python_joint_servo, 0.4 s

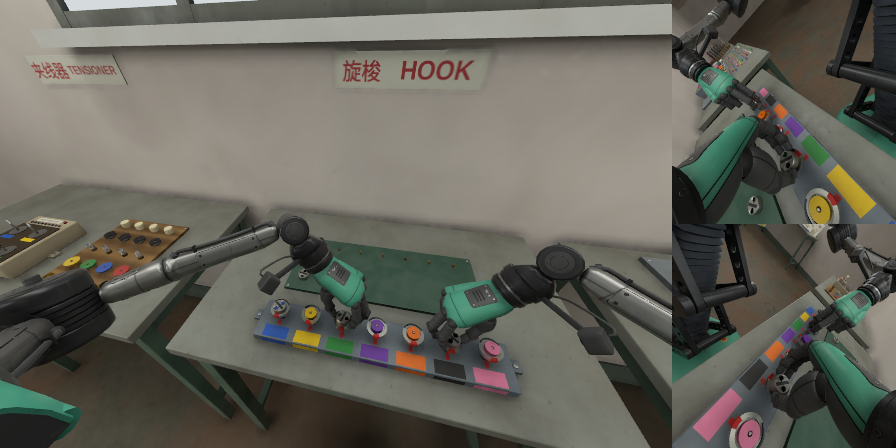R joints 46 57 -52 110 98 -74 -63, 384 -148 67, 0 0 -100, -22 97 0, 26, tips 15 26 124, 24 66 125, 6 67 125, -10 42 56, -22 41 51. L joints 55 48 -62 110 92 -70 -52, 385 69 69, 1 0 -100, 22 98 0, 26, tips 15 -25 125, 24 -66 126, 6 -67 126, -11 -43 56, -22 -42 51. Torso joints 279. Base. Camera 126 19 525, 76 18 -62, 21 -98 -2
right.servo_j([0.809, 1.002, -0.910, 1.922, 1.715, -1.299, -1.099])
right.gripper.move(0.026)
right.move_thumb(0.015, 0.026, 0.124)
right.move_index(0.024, 0.066, 0.125)
right.move_middle(0.006, 0.067, 0.125)
right.move_ring(-0.010, 0.042, 0.056)
right.move_little(-0.022, 0.041, 0.051)
left.servo_j([0.957, 0.832, -1.088, 1.918, 1.610, -1.229, -0.905])
left.gripper.move(0.026)
left.move_thumb(0.015, -0.025, 0.125)
left.move_index(0.024, -0.066, 0.126)
left.move_middle(0.006, -0.067, 0.126)
left.move_ring(-0.011, -0.043, 0.056)
left.move_little(-0.022, -0.042, 0.051)
torso.move(0.279)
base.move(0.000, 0.000, 0.000)

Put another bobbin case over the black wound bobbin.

right.servo_j([0.817, 1.004, -0.905, 1.928, 1.722, -1.307, -1.091])
right.gripper.move(0.035)
right.move_thumb(0.015, 0.022, 0.124)
right.move_index(0.024, 0.072, 0.125)
right.move_middle(0.006, 0.072, 0.125)
right.move_ring(-0.010, 0.041, 0.058)
right.move_little(-0.022, 0.040, 0.055)
left.servo_j([0.966, 0.833, -1.081, 1.926, 1.618, -1.238, -0.896])
left.gripper.move(0.037)
left.move_thumb(0.015, -0.021, 0.125)
left.move_index(0.024, -0.073, 0.126)
left.move_middle(0.006, -0.073, 0.126)
left.move_ring(-0.011, -0.041, 0.059)
left.move_little(-0.022, -0.041, 0.052)
